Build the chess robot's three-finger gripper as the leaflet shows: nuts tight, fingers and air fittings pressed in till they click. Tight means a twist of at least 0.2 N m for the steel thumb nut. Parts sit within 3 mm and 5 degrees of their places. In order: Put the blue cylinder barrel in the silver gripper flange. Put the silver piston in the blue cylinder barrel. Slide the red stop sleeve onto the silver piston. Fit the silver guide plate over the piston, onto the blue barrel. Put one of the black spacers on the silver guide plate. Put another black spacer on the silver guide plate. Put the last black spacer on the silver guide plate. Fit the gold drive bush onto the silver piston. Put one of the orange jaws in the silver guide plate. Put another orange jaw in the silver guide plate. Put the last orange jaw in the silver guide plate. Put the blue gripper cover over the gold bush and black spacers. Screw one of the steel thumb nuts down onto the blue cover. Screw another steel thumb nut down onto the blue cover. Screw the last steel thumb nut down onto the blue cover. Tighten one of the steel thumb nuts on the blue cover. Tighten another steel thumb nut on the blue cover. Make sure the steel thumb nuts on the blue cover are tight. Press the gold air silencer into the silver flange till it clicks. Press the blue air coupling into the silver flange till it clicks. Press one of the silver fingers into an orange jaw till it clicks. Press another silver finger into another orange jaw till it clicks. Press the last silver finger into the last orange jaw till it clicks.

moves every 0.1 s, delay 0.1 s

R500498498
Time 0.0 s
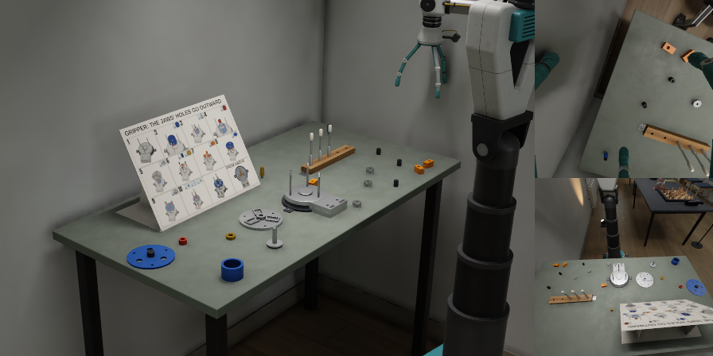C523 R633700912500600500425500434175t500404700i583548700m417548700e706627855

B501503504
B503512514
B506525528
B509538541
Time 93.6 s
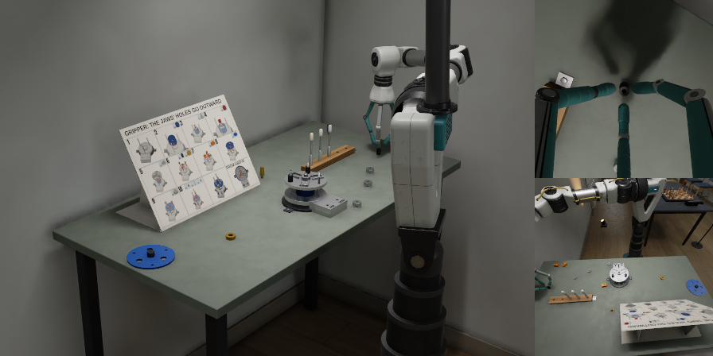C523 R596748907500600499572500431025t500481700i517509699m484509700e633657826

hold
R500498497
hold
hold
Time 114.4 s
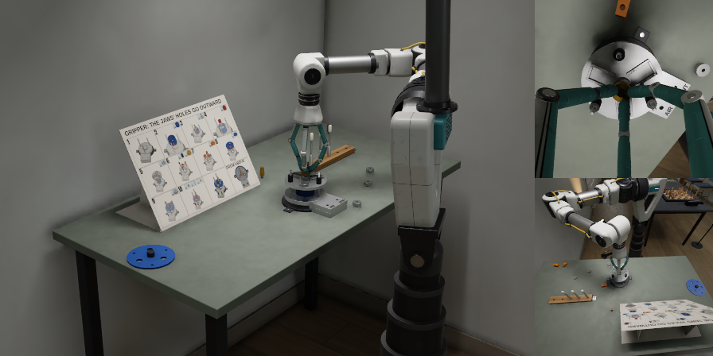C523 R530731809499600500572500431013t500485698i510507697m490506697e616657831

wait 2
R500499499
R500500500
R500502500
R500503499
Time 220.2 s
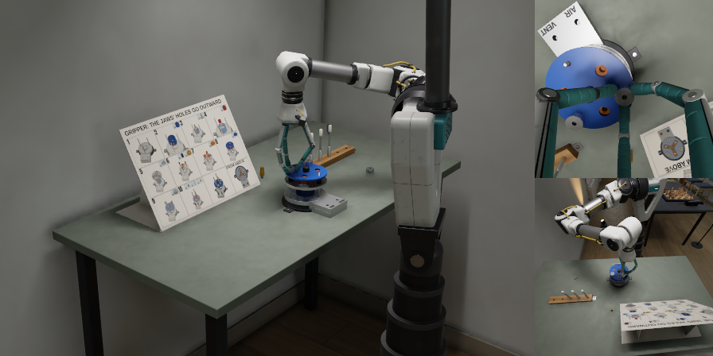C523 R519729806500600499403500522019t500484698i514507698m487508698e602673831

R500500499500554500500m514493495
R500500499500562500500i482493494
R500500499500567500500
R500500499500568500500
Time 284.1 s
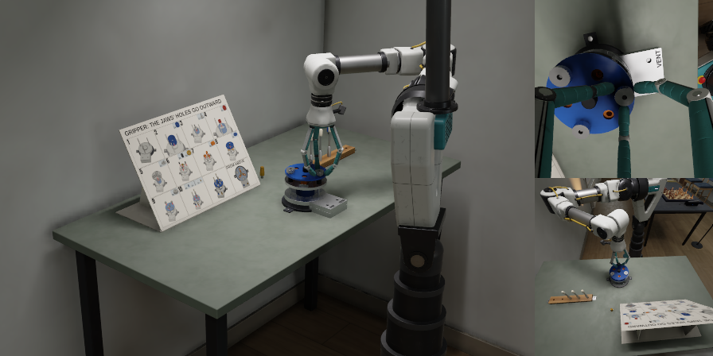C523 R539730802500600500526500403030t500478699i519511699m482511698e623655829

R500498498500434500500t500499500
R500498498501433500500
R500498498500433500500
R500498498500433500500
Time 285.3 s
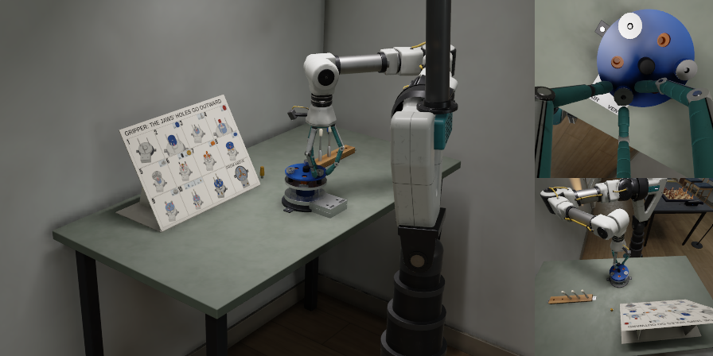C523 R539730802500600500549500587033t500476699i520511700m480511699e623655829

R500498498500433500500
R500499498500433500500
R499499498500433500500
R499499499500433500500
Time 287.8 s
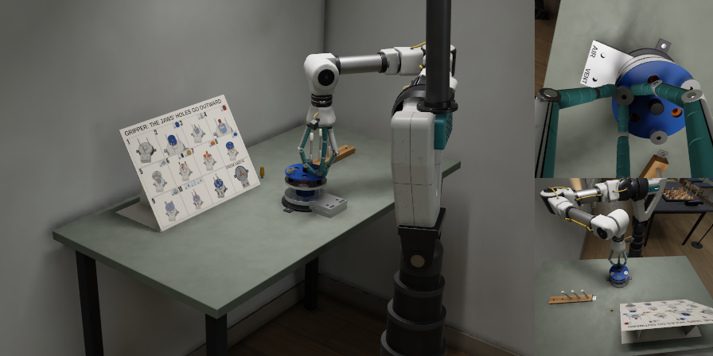C523 R539730802500600500438500579018t500484699i514508699m487506699e623656829

R499498499501555500500t500523492i473483487m528486487
R499498499501555501500
R499498499500556501500
R499498499500556501500
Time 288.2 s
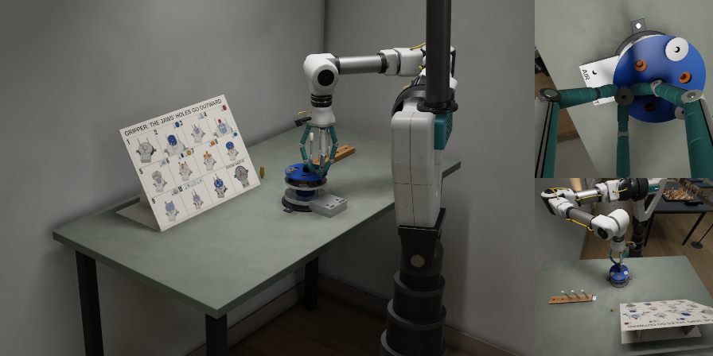C523 R539730802501600500499500600017t500485699i513508699m487506699e623656829

R499498499500556500500
R499498499500555500500
R499498500501555500500
R499498500501555500500
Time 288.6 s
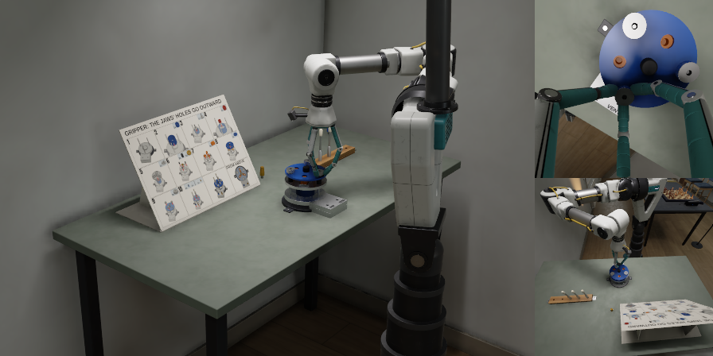C523 R539730802500600500560500580017t500485698i514508699m487507699e623656829

R500498500501556500500
R500498500500556500500
R500498500500556500500
R500498500500555500500
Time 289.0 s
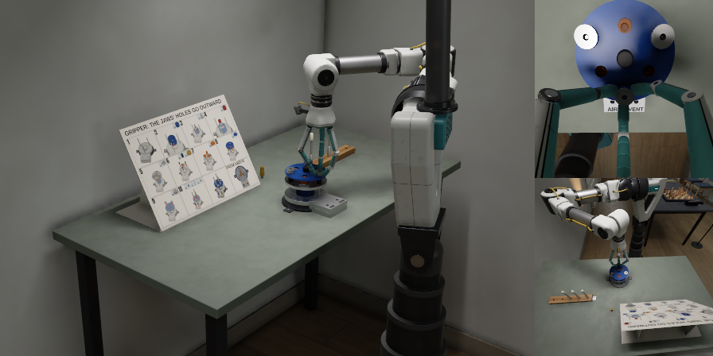C523 R539730802500600500596500526017t500485698i514508699m487507699e623656829

R500498500501555500500
R500498500501556500500
R501498499501556500500t500521492i471486487m527482487
R501498499500556500500i470489487m525478487
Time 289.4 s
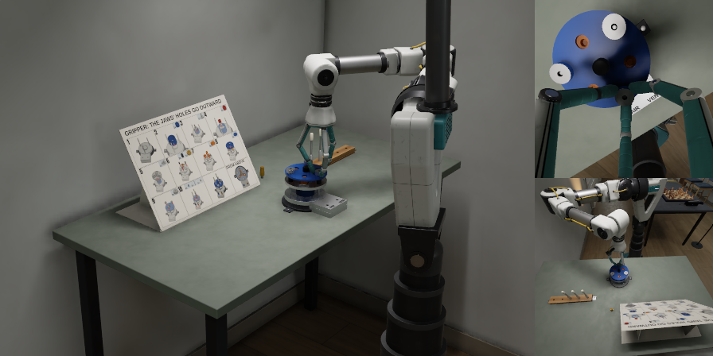C523 R539730802500600500593500462017t500486698i515504699m489511699e623656829

R501498499500555500500t500516494i472495489m518476489
R501498498500555500500t500519493i469496488m519473488
R501498498500555500500t500517494i471498489m516474489
R500497498500556500500t500519493i468498488m519472487
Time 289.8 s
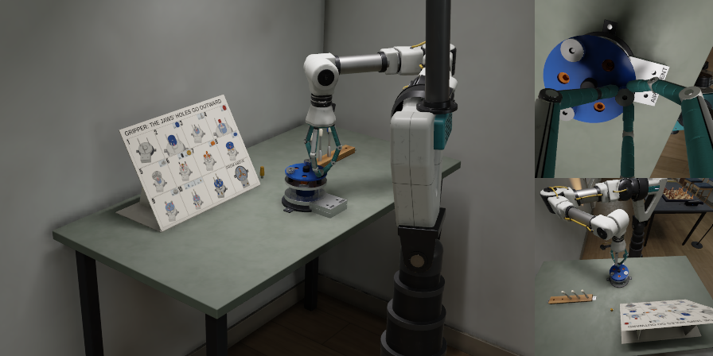C523 R539731802500600500550500414017t500486698i515502699m491513699e623655829

R500497498500554500500t500520492i466498487m520470486
R500498498500544500500m519469486
R500498498500493500500i465500486m518468486
hold
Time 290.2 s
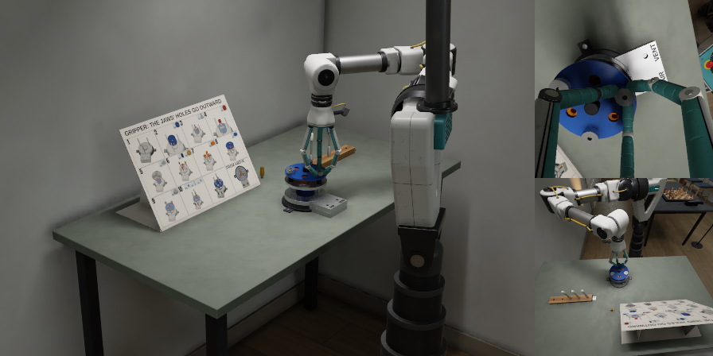C523 R539731802500600500491500400017t500486698i515502699m491512699e623655829

Ri465501487m518467486
hold
hold
R498498498500503500500t500524491i462495484m530469481
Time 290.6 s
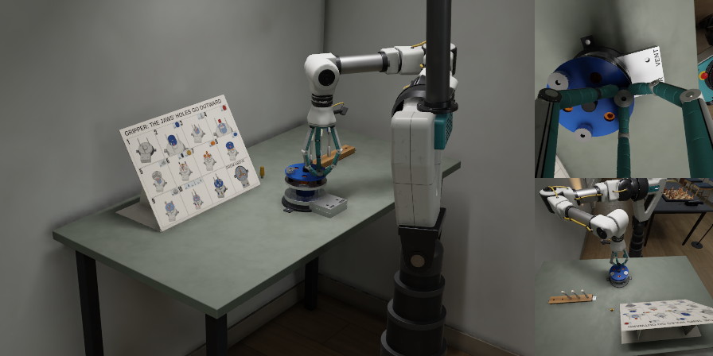C523 R539731802500600500510500401017t500486698i513505699m485508699e623655829

R498498498500506501500t500533485i452488475m542464472
R498498498501508501500t500535484i450487473m543463470
R499498498501508501500i450488473m543463469
R498498497500507500500m542463470
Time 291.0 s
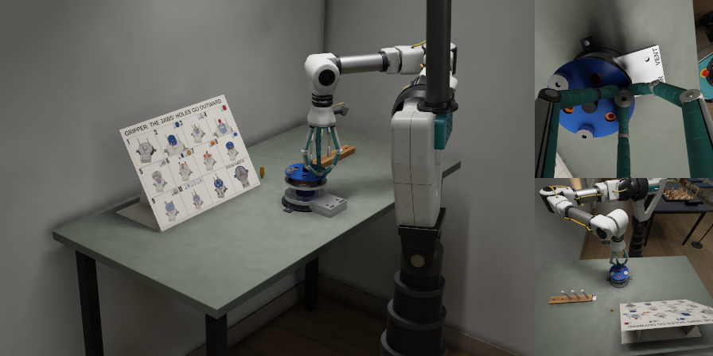C523 R539731802500600500506500400016t500487698i513505698m485508699e624654829

R498497498500507500500
R498497498500508500500
R498497498500509500500
R498497497500510500500i450490473
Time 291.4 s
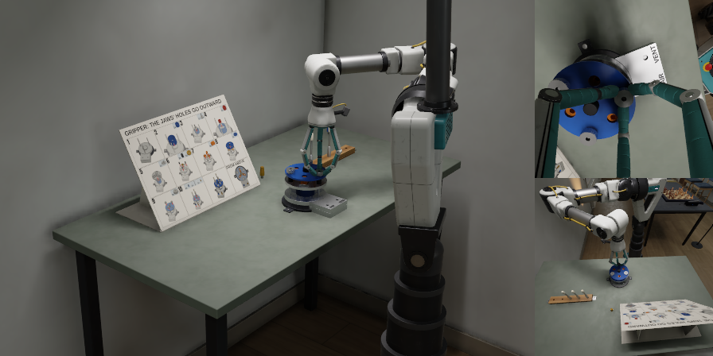C523 R539731802500600500498500400016t500487698i512505698m485508699e624654829

R498497498500512500500
R498497498500515501500
R498497498500516501500
R500498498500497500500
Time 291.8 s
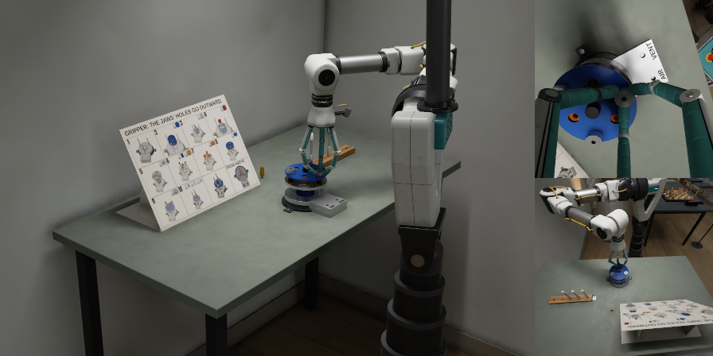C523 R539731802500600500486500401016t500487698i513505698m486508699e623655829

Rt500533485i449491474m542462470
R499498498
hold
hold
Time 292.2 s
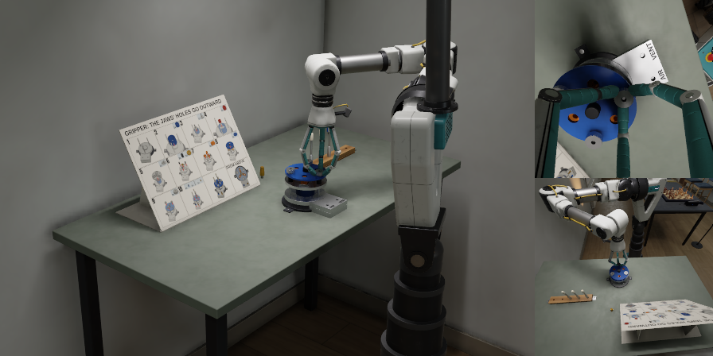C523 R540731802500600500488500401016t500487698i511506698m484508699e624654829

Rt500520492i472489487m529478485
R499497498501500500500t500503499i494499499m505496499
R499490498501499500500t500499500i500501500m499500500
R499482499501494500500t500499500i500502500m499500500
R497476503500477500500t500499499i501501499m499500499
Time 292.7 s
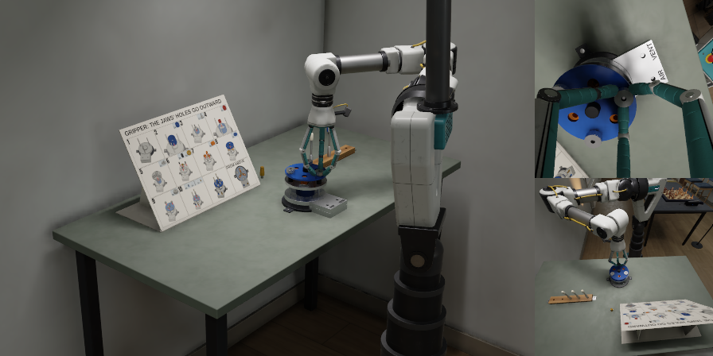C523 R539730802500600500489500401020t500485698i513506699m483509700e624654829

R497477506500458500500t500498500i501501499m498501500
R495483508500445500500t500494501i506504500m496503500
R496489509500439500500t500494502i506504501
R496494508500437500500t500495501m498502500
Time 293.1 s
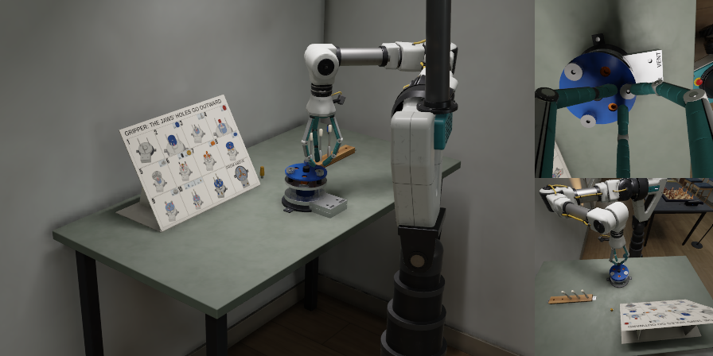C523 R538723804500600500528500404025t500482698i516509698m481510700e623654829

R496496508500437500500t500497501i502501501
R496497507501437500500
R496498507501437500500
R496498507501437500500
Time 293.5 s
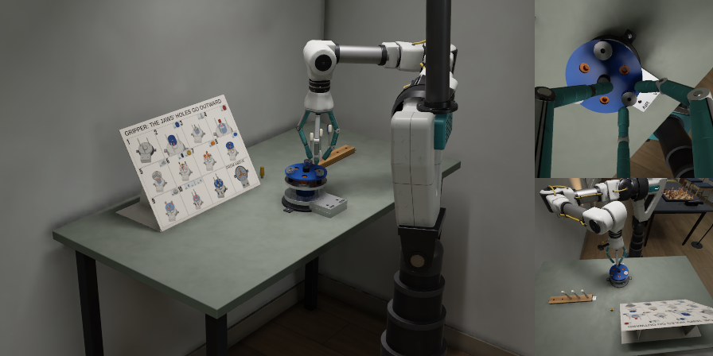C523 R537722808500600500586500448034t500477699i520512700m479511700e623655829

R496499507500437500500
R497499506500437500500
R497499506500436500500
R497498506500436500500
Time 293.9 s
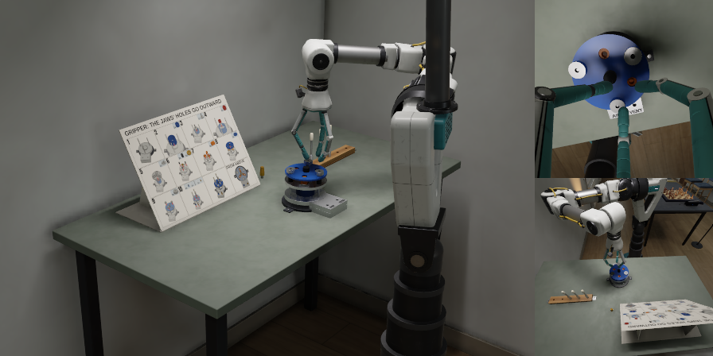C523 R536722811500600500598500520034t500477700i520512700m479511700e622656830

R496498507500437500500
R496498507500437500500
R496498507501437500500
R497498507501437500500
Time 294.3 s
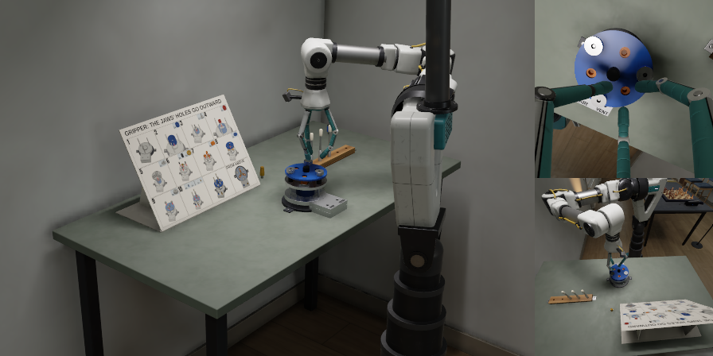C523 R535722813500600500558500582034t500477700i520512700m479511700e622658830

R497499506500437500500
R497499507500437500500
R496500507500436500500
R496500508500436500500
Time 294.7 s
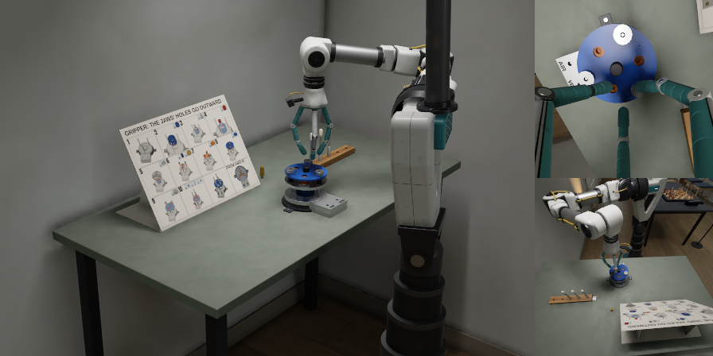C523 R534722816500600500487500599034t500477700i520512700m479511700e621659830

R496502508500437500500
R496507509500437500500
R496513509501441500500
R497519506501456500500
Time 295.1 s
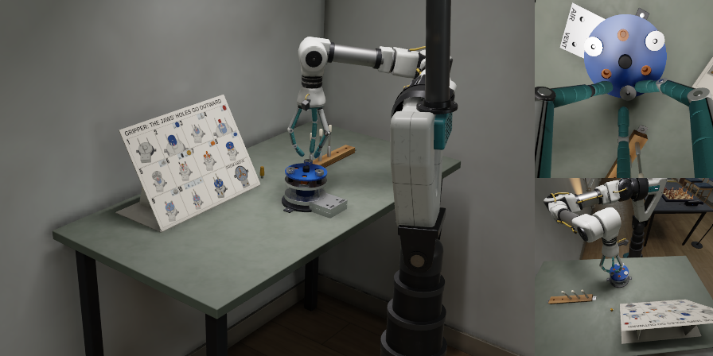C523 R533723820500600500423500563034t500477700i520512700m479511700e620661830

R498520503501475500500
R500515500
R500507499500497500500
hold
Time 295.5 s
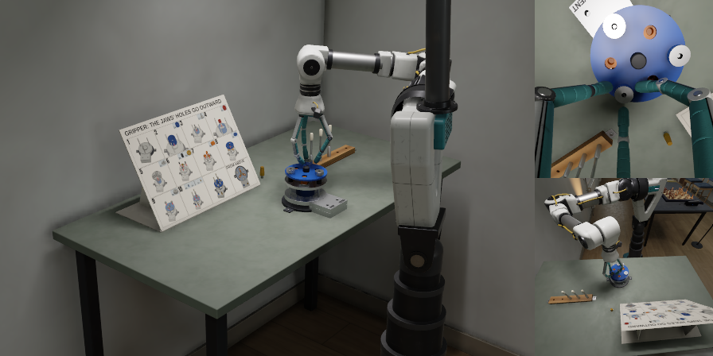C523 R532729822500600500404500529034t500477700i520512700m479511700e620663830

hold
hold
R500498498500501500500t500503500i497498500m503499500
R500498498500502500500t500509500i492496500m508496500
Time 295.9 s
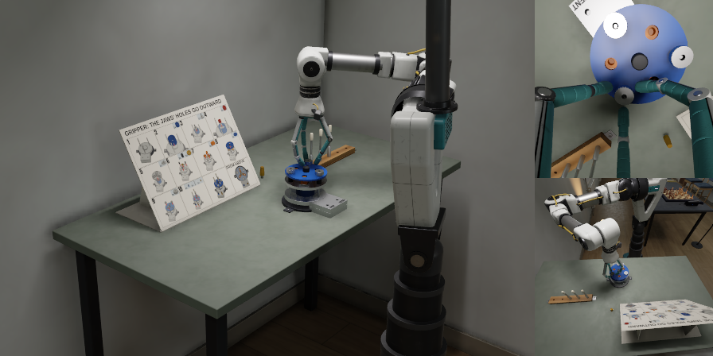C523 R532730822500600500404500528034t500477700i520512700m479511700e620663830

R500498498500504500500t500503499i496498499m504498499
R500499499500506500500t500510497i487493496m513493496
R500499499500510500500t500517494i478487491m522488491
R500499499500517500500t500523492i471483487m528484487
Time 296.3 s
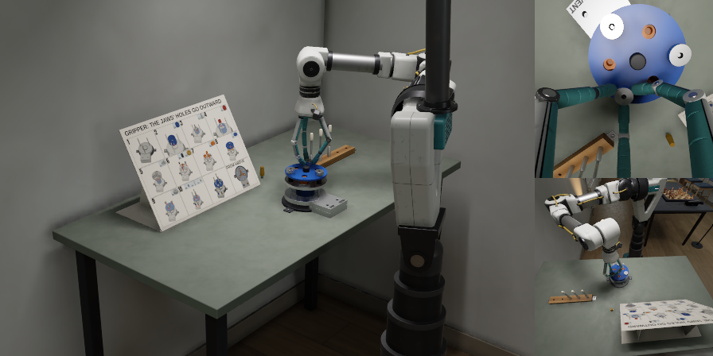C523 R532730822500600500406500533020t500484698i514508699m486508699e620663830

R501498499500529500500
R500498498501540500500m524482488
R500498498501548500500i471486487
R500498498500550500500i469487487m521480489
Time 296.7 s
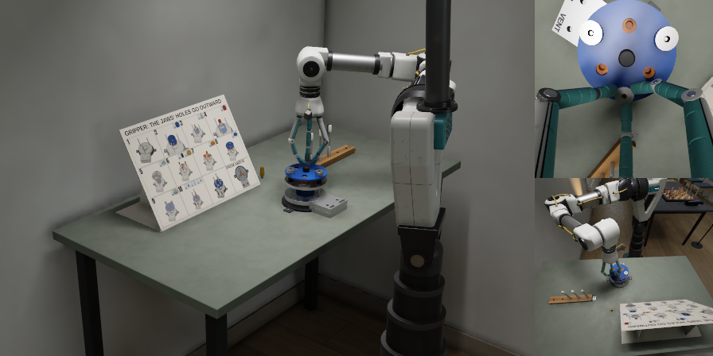C523 R532730822500600500423500564018t500485698i515506699m490510698e620663830

R500498498500542501500
R500498498500532501500t500521492i470488487m521479489
R500498498501523500500
R500498498500520500500i470488487m520478489
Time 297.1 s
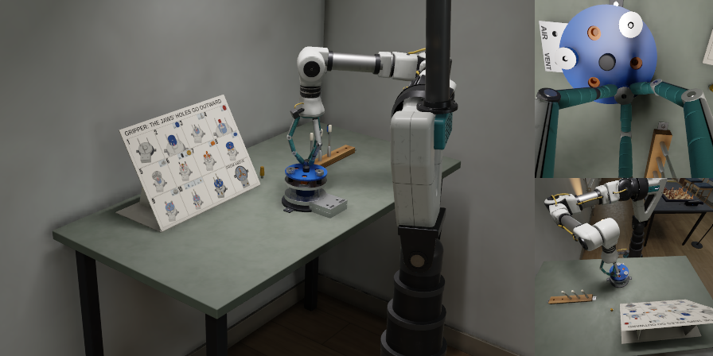C523 R532730822500600500460500592018t500485698i514507699m489510698e620662830

R499498498500519500500
R500498499500519500500
R500498498500519500500
R500498499500495500500i470488487m521478488
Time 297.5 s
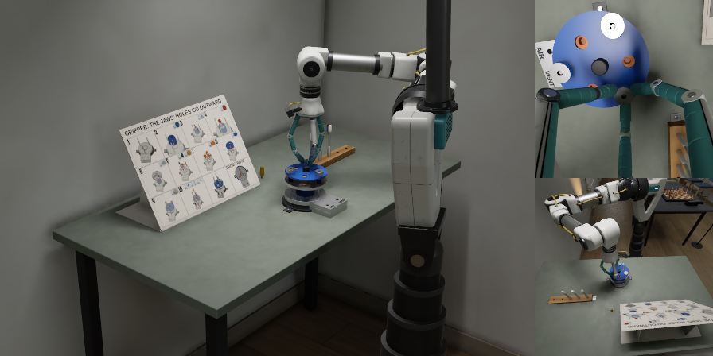C523 R532730822500600500482500598018t500485698i514507699m489509698e620663830

hold
hold
hold
hold
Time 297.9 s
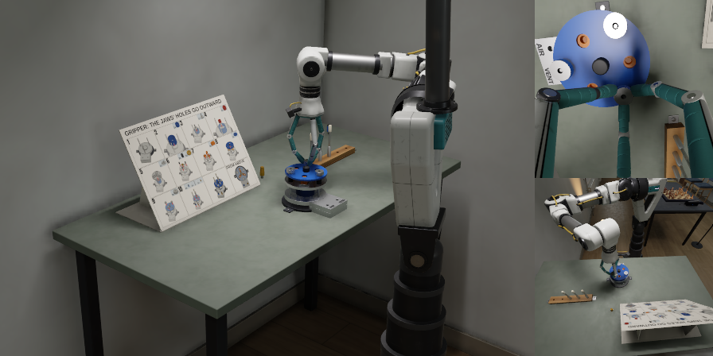C523 R532730822500600500475500597017t500485698i512508699m487508698e620663830

Rt500512496i484492494m513488494
Rt500501500i499499500m501499500
Rt500499500i501500500m499500500
Rt500499500i501501500m499501500
Rt500499500i501501500m499501500
Rt500498500i501501500m498501500
hold
Ri502501500m498501500
R500499498t500499500i503501500m498501500
Rt500498500i503501500m498501500
Rt500498501m498501500
hold
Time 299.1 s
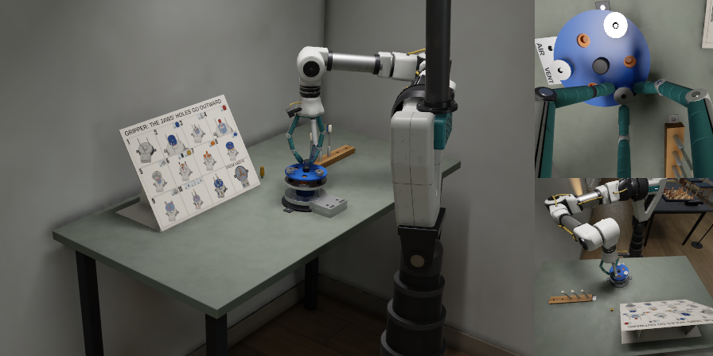C523 R532730822500600500475500597030t500479699i518511699m482511699e620663830

R500499498
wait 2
Rt500505500i496497500m503498500
Rm508495500
Rt500505500i496498500m503498500
Rt500505500i496498500m504498500
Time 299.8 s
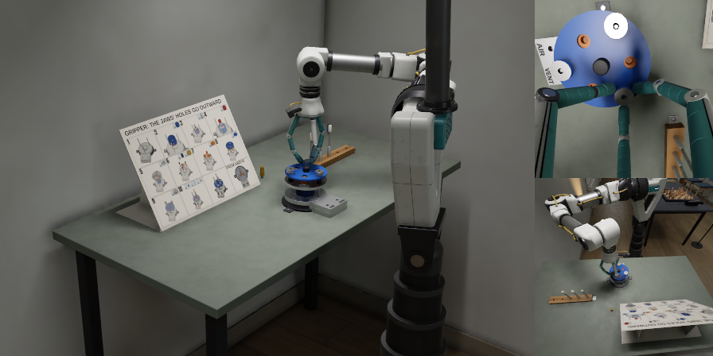C523 R532730822500600500475500597024t500482700i516509699m484509699e620663830

Rt500505498i494497498m506497498
Rt500515494i481489492m520488492
Rt500524490i469482485m531481485
Rt500528488i465479482m535479481
Rt500529488i465479481m536478481
Rt500529487i464478480m536477480
Rt500530487m536476479
Ri463476479m537475479
Rt500531486i462476478m538475478
Ri461475477m539474477
Rt500532486
Rt500533485i460474476m540473476
Rt500534485i459474476m541472475
Rt500534484i458473474m541472474
Rt500535484m542471474
R501497499t500536483i457472473m543471473
Rm543470472
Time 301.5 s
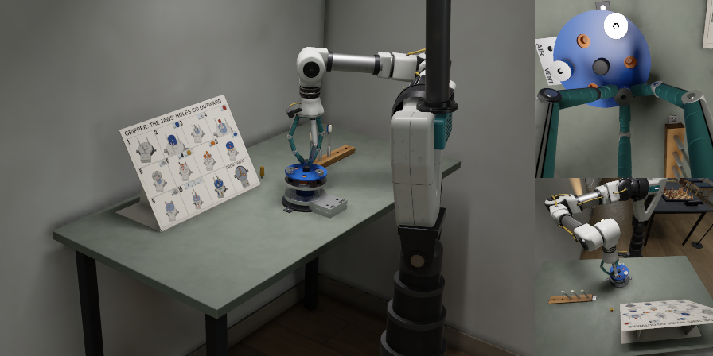C523 R532730822500600500475500597016t500486698i512508698m488509699e620663830

hold
hold
R500497498500503500500
R500497498500507500500
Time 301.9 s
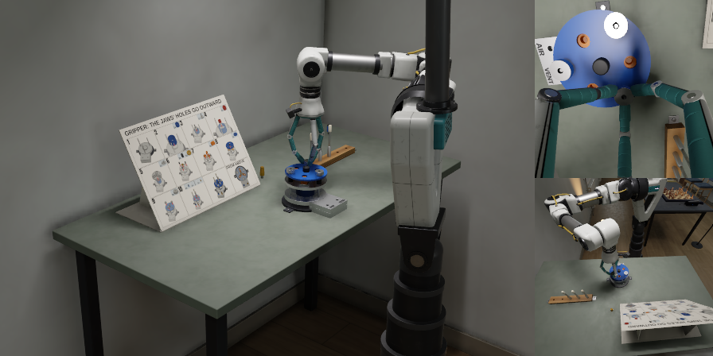C523 R532730822500600500475500597016t500485698i513508699m488508698e620662830

R500497498500509500500
R500497499500509500500
R500497498500508500500
R500497498500507500500i455473472m541468473
